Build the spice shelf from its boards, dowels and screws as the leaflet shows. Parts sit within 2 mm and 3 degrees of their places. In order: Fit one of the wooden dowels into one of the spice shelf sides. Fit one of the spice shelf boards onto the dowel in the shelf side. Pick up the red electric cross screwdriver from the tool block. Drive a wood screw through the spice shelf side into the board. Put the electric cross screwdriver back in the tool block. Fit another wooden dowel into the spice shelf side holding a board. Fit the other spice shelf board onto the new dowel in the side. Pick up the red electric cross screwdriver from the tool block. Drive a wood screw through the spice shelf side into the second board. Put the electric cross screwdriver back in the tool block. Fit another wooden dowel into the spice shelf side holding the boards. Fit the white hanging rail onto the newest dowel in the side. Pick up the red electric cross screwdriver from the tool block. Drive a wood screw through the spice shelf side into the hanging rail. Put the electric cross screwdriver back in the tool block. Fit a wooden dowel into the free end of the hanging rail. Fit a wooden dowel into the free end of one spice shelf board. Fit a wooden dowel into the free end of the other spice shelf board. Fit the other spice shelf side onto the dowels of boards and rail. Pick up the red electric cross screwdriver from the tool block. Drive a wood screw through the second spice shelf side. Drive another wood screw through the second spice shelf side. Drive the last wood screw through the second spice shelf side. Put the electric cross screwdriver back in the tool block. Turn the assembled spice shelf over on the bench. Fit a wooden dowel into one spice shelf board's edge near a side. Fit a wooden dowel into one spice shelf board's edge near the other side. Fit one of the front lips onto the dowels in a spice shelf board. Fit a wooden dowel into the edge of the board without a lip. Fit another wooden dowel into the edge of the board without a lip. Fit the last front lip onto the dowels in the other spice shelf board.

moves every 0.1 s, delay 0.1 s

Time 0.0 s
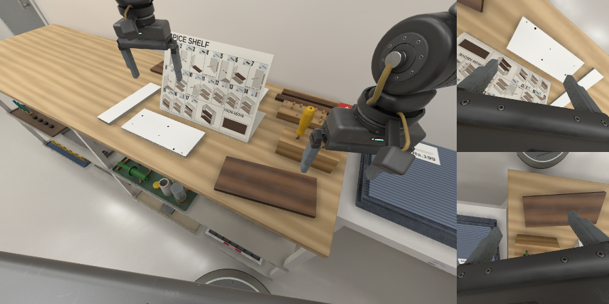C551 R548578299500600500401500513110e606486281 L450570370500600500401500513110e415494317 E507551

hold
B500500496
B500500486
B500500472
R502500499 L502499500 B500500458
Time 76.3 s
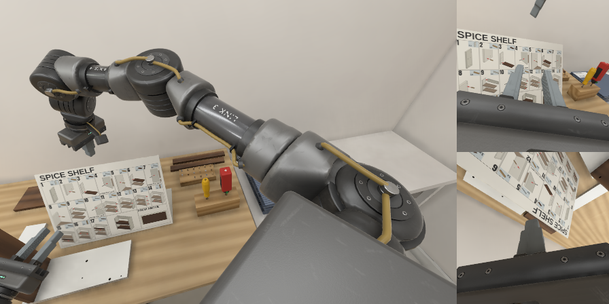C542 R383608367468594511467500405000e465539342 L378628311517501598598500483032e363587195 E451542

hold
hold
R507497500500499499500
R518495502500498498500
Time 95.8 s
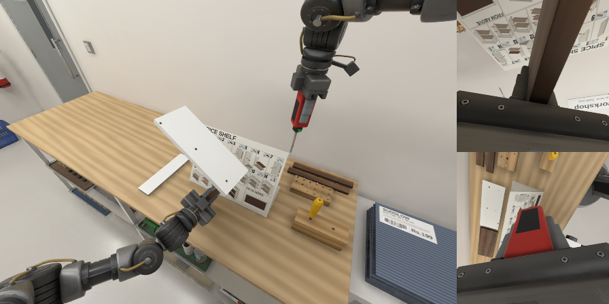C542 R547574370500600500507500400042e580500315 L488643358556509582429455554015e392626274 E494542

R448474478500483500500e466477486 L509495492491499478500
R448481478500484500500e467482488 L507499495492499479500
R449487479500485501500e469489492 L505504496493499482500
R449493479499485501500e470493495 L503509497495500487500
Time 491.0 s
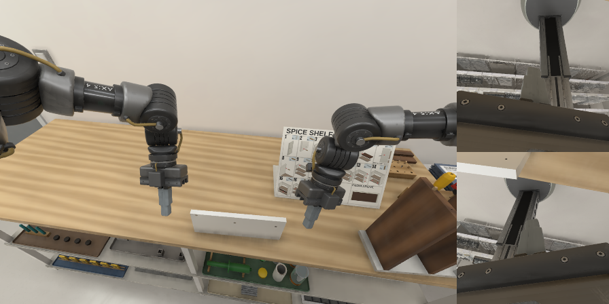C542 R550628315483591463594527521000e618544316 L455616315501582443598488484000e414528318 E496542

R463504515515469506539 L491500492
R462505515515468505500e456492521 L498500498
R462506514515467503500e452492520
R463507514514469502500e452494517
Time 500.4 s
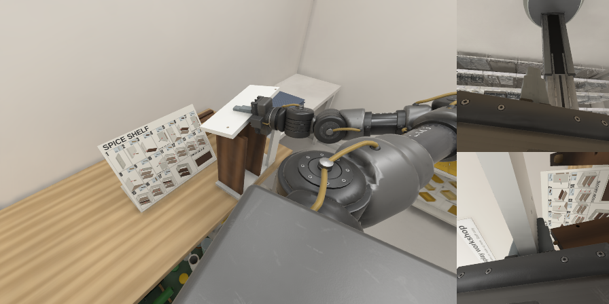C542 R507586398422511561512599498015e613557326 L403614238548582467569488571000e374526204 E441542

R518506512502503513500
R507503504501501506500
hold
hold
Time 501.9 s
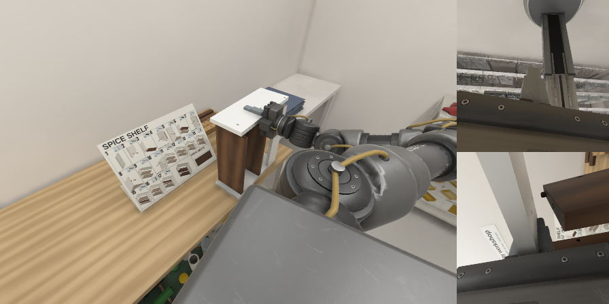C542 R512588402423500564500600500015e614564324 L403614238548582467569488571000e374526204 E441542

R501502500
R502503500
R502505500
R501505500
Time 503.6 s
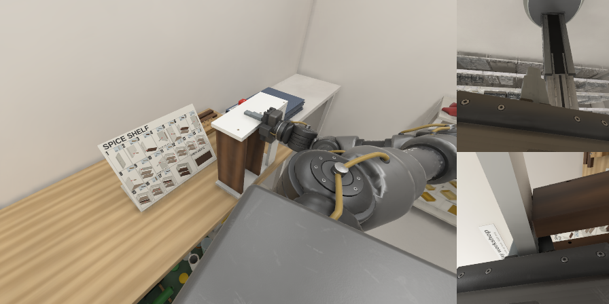C542 R513593403423499564500600501015e613568326 L403614238548582468569488571000e374526205 E441542

R500517500
R500517500
hold
R501517500
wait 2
R501518500
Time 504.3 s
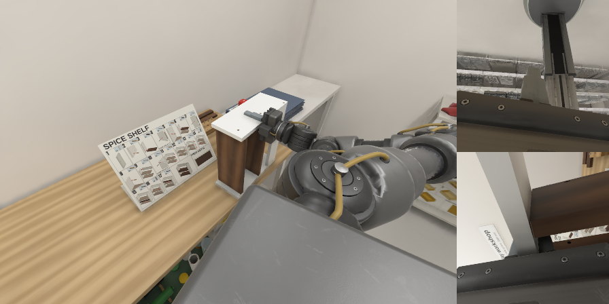C542 R513593403423499564500600501015e613568326 L403614238548582468569488571000e374526205 E441542

R501518500499500498500
R501519500498500497500
hold
R501520500497500496500
hold
R501521500496500495500
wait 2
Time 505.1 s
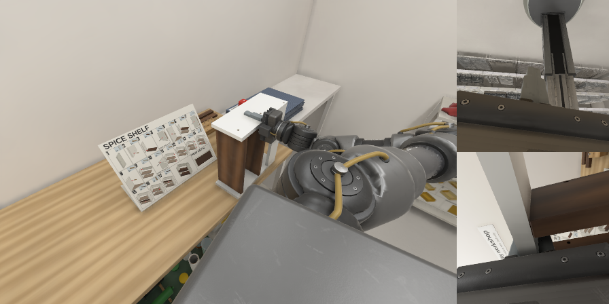C542 R513593403423500564500600500015e613567327 L403614238548582468569488571000e374526205 E441542

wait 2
R501518500497500496500
R501516500
R500511500498500497500
R500507500499500499500
R500504500
R500502500500500500517
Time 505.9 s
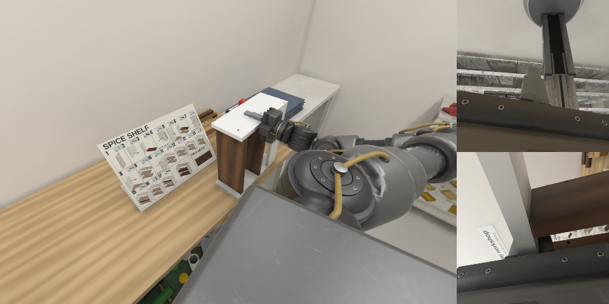C542 R513593403423500564500600500015e613567325 L403614238548582467569488571000e374526205 E441542

hold
hold
hold
L500499500
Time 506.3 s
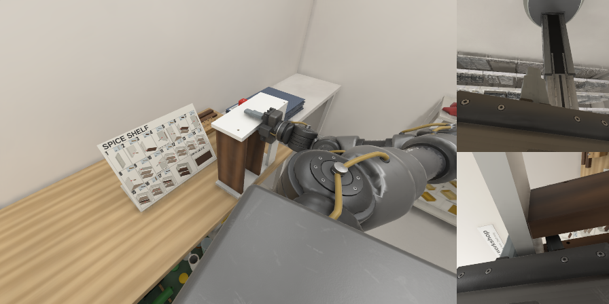C542 R513593402423500564500600500032e613567324 L403614238548582467569488571000e374526204 E441542

R502500497 L498493501500497503500
R507500494 L494484503500493508500
R516500487 L490471506500487514500
R525500479e512494468 L487459508501483518500e511459482
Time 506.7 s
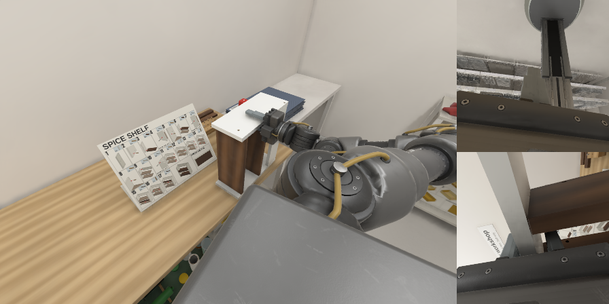C542 R516593400423500564500600500032e615566321 L401608239542586471563495577000e375520200 E441542

R533500472e514491458 L484451509502479521500e517450480
R536500470e513482460 L484448509503477521500e519453480
R528500476e508475475 L484450510504477519500e519461480
R517500485e504476490 L483451510505478518500e524459482
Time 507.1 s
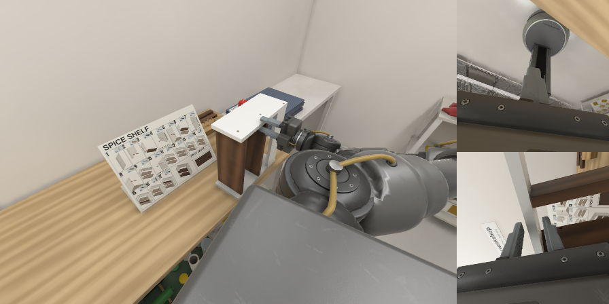C542 R528594389423500564500600500032e619561307 L394588244522596485536506593000e382503193 E441542

R507501494e501486498 L482452512506478517500e526461483
L483452512507478516500e524468484
L488462508506483512500e518479488
L492474505504488508500e515483493
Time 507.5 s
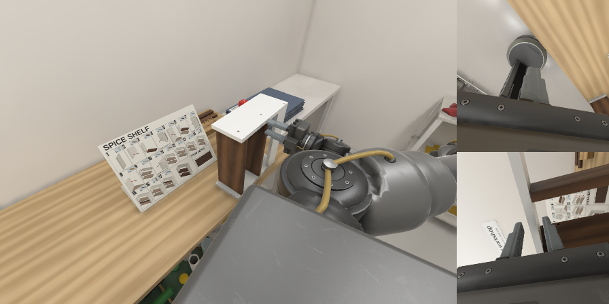C542 R530595387423500564500600500032e620557306 L389571247505600497509503600000e390492187 E441542

L495488502502494504500e510490497
hold
L499500500
R500500500
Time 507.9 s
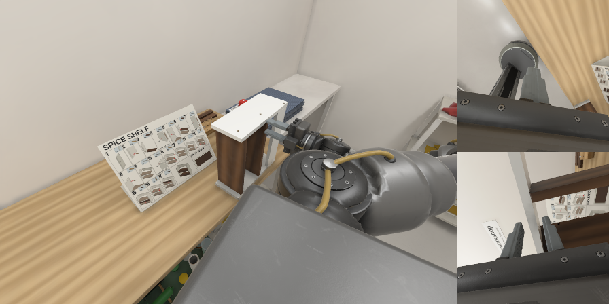C542 R530594387423500564500600500032e620557306 L387566248500600500501500600000e394487186 E441542

hold
hold
hold
R500501500 L500501500
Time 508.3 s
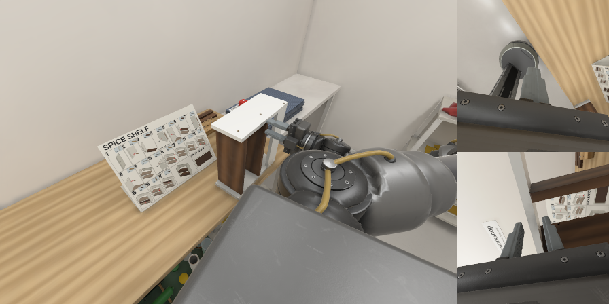C542 R530594387423500564500600500032e619557306 L387566248500600500502500600000e394487185 E441542

hold
hold
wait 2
B500500499
L500500500 B500500496
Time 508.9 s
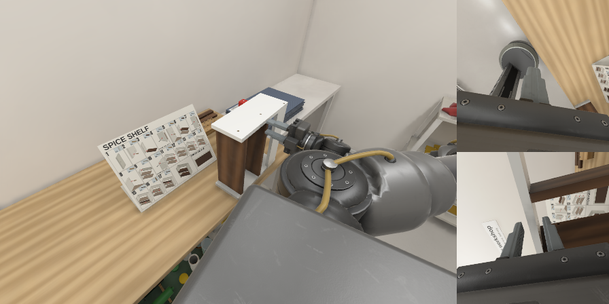C542 R531595387423500564500600500032e620557306 L387566248500600500502500600000e394487185 E441542

B500500490
B500500485
R501500500 B500500480
R502500500 B500500475
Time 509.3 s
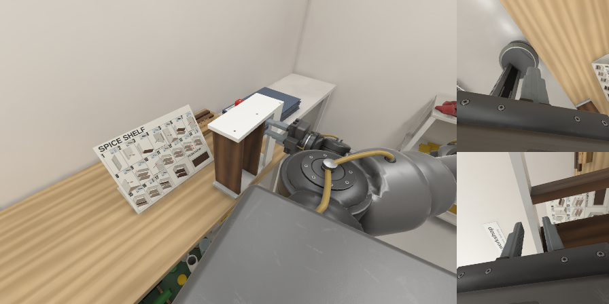C542 R531594387423500564500600500032e620557305 L387566248500600500502500600000e394487186 E441542

B500500470
B500500465
L500500501 B500500460
B500500456
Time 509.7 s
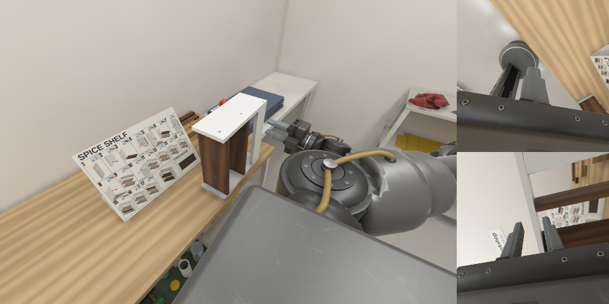C542 R531594387423500564500600500032e621557304 L387566248500600500502500600000e394487187 E441542

R501500500 B499500452
L501500500 B499500449
B500500443
B500500439
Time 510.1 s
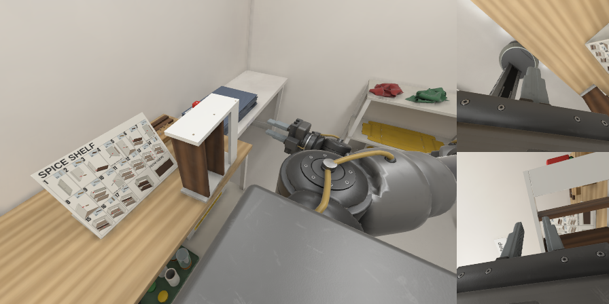C542 R531595387423500564500600500032e620557305 L387566248500600500502500600000e394487186 E441542

B499500437
R500500500 B499500434
B500500429
B500500426
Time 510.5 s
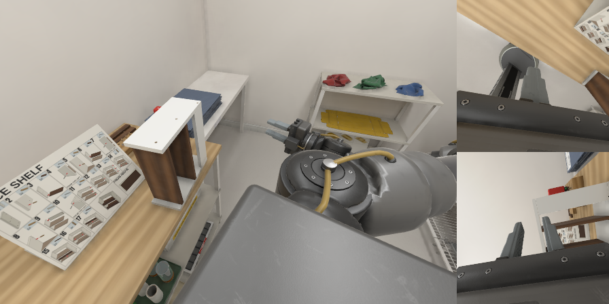C542 R531594387423500564500600500032e622557302 L387566248500600500502500600000e393487189 E441542

L500500501 B499500425
B499500423
R501500499500501500500 B500500419
B500500419
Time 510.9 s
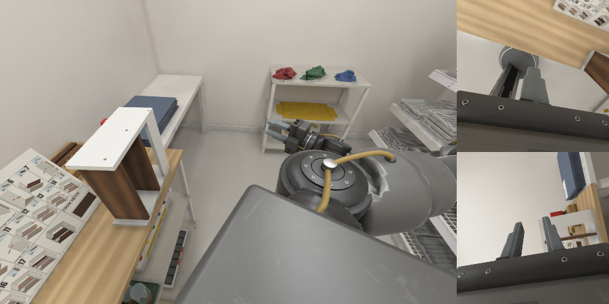C542 R531595387423500564500600500032e620557305 L387567249500600500502500600000e394487186 E441542

B499500416
B499500416
B499500414
B499500413
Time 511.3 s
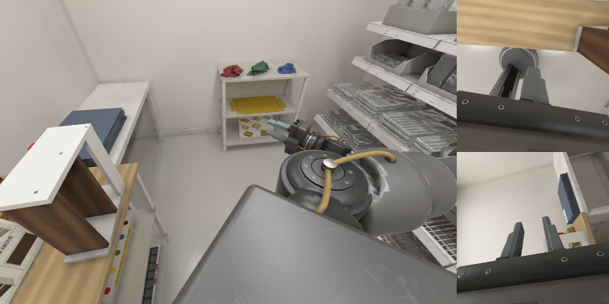C542 R531595387423500564500600500032e620557305 L387567249500600500502500600000e394487186 E441542

B500499413
B500499413
B499499414
B499499415
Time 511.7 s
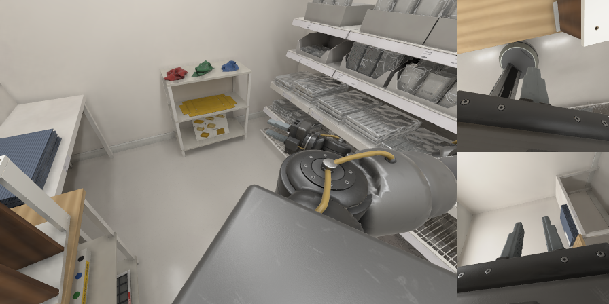C542 R531595387423500564500600500032e620557305 L387566249500600500502500600000e394487186 E441542

B500499415
B500499415
B499499417
B499499420
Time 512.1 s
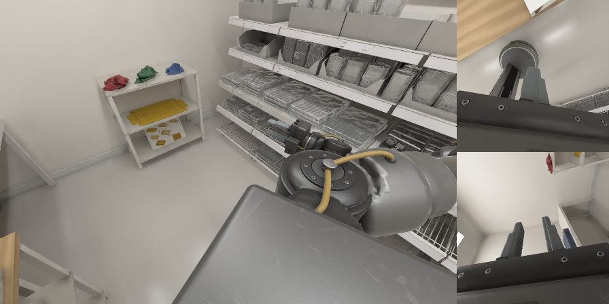C542 R531595387423500564500600500032e620557305 L387566249500600500502500600000e394487186 E441542

R500499500 B499499422
B499499424
B499499426
B499499430
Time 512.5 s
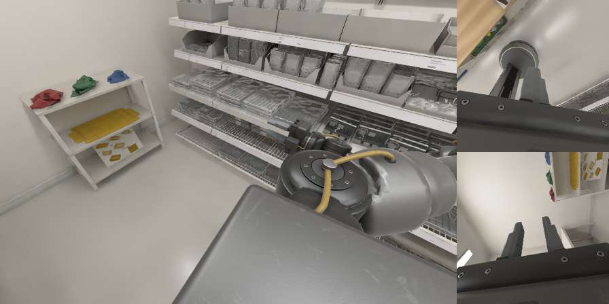C542 R531594387423500564500600500032e620557305 L387566249500600500502500600000e394487186 E441542

B499499432
B499499435
B500499438
B500499443
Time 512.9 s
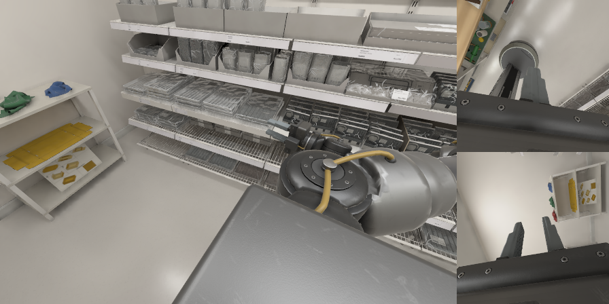C542 R531594387423500564500600500032e620557305 L387566249500600499502501600000e394487186 E441542

R499500500 L500500499 B499499448
B499499452
B499499455
B499499459
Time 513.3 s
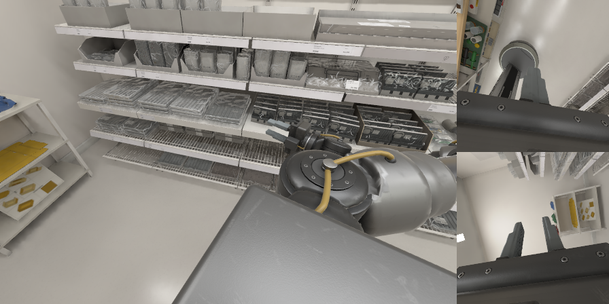C542 R531595387423500564500600500032e621557304 L387566248500600500502500600000e394487188 E441542

R499500500 B499499465
B499499469
L499500499 B500499474
B500499479
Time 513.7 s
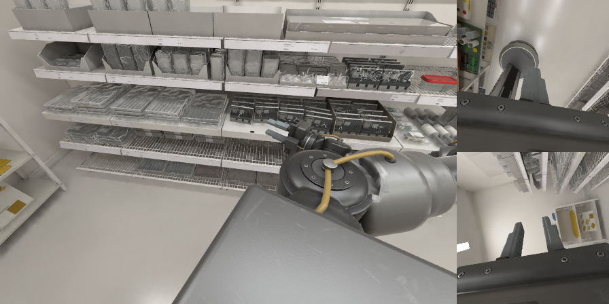C542 R531595387423500564500600500032e620557304 L387566248500600500502500600000e394487187 E441542

R499499499500499500500 B500499485
R498499499 B499499490
R499500500 L500500499 B499499494
B501499500
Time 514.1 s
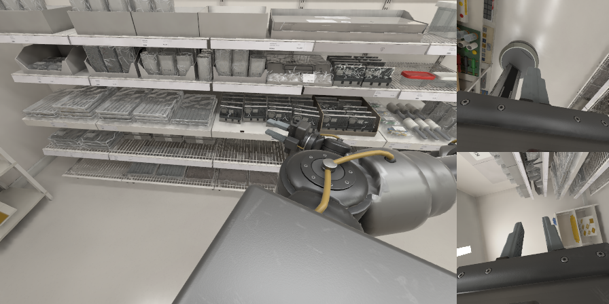C542 R531594387423500563500600500032e620557306 L387566248500600500502500600000e394487186 E441542

B506499507
B512499519
B518499531
R496500501 L496501500 B524500543
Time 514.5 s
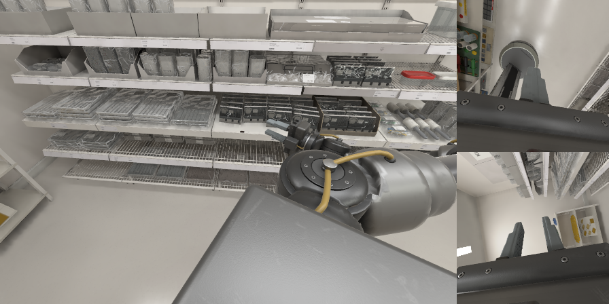C542 R530595388423500563500600500032e618557306 L387566248500600500502500600000e393487186 E441542

R496500500 B530501554
R496499500 B535501563
L498501499500499500500 B540502568
B544503576
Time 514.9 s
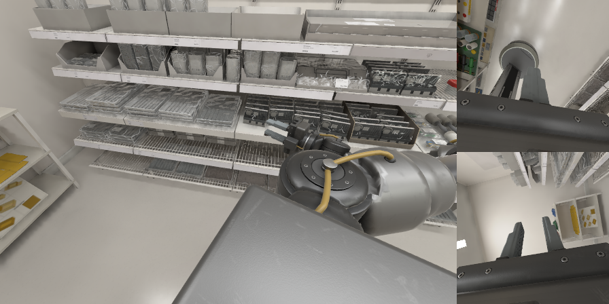C542 R530594387423500563500600500032e615557310 L387566248500600500502500600000e393487184 E441542

R498500500 B549504582
L497501499 B552505584
B554506586
R497499499 B555506586
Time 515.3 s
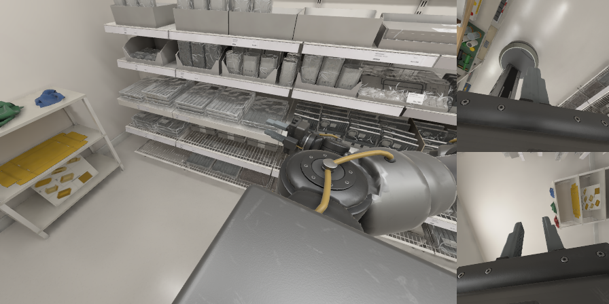C542 R530595387423500563500600500032e614557311 L387566247499600499501501600000e392487182 E441542

B557506585
B557506585
B558507585
B557507582
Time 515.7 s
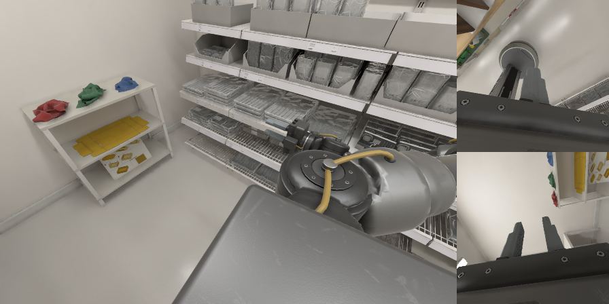C542 R530595387423500563500600500032e613557312 L387566247500600499501501600000e392487182 E441542

B555506576
R500499498 B553506571
B549505566
B545505561
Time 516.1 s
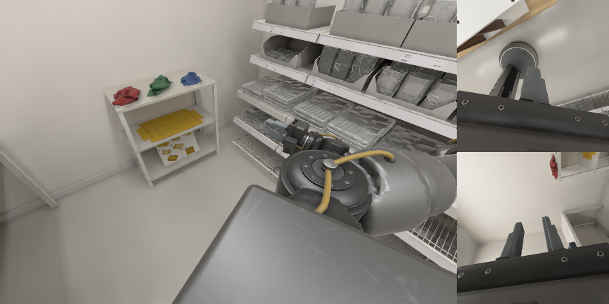C542 R530595387423500563501600500032e620557306 L387567247500600499501501600000e395487184 E441542

B540504554
R503499498 L502499499 B537504549
L501500500 B531503540
B526503532
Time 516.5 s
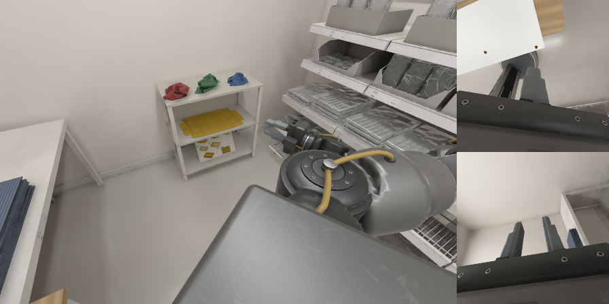C542 R530595387423500563500600500032e620557306 L387566248500600499501501600000e394487185 E441542

L502499499 B520502522
L503498499 B514502514
R505500499 L503499500500501500500 B507502506
hold
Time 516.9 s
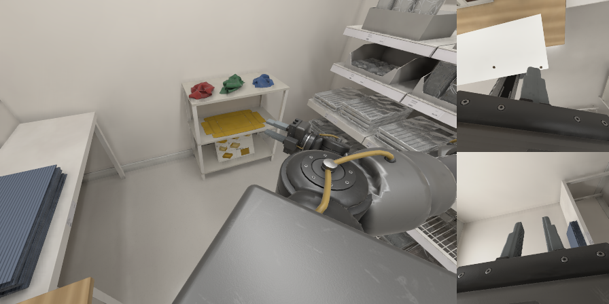C542 R531594387423500564501600500032e621557306 L387567248500600500501500600000e395487185 E441542

hold
R501499499
hold
hold
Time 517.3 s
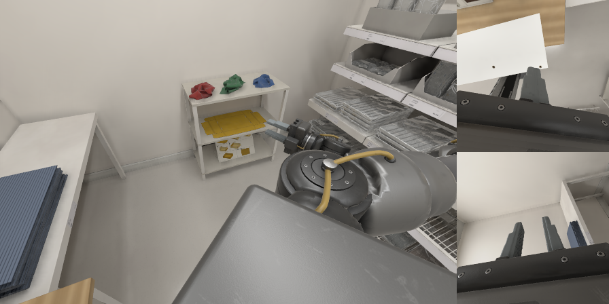C542 R531595387423500563500600500032e619557306 L387566248500600499502501600000e394487186 E441542

hold
hold
L501499500
hold
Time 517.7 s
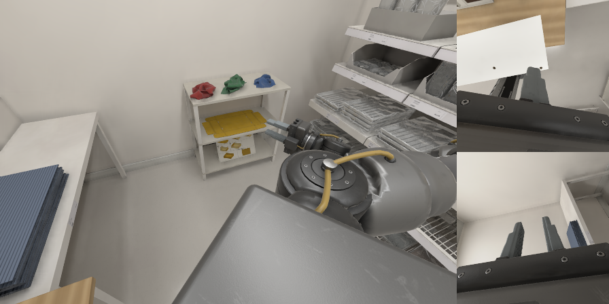C542 R531594387423500563500600500032e620557306 L387567248500600499502501600000e394487185 E441542

hold
hold
B500500500 E504500
E520500
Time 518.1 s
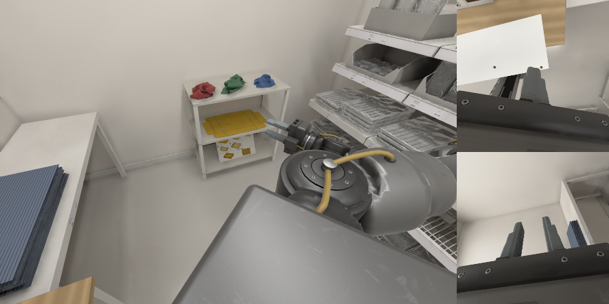C542 R531594387423500563500600500032e620557306 L387566248500600499502501600000e394487186 E441542

E546500
E577500
E606500
E631500
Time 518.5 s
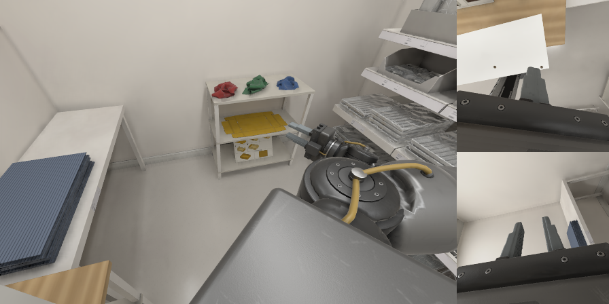C542 R555594380434500575500600500032e630557286 L392566265500600499518501598000e388487203 E450542

E650500
E661500
E665500
E660500
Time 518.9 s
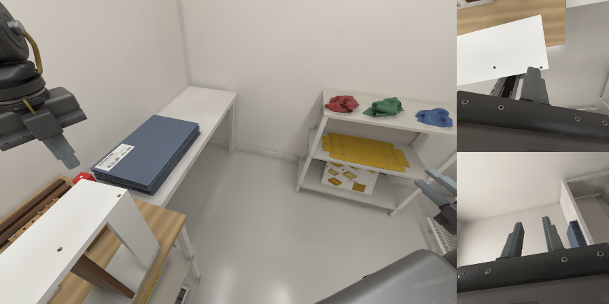C542 R639594307498500600500600500032e636557187 L440566325500600500577501564000e397487279 E490542

E648500
E629500
E605500
E574500
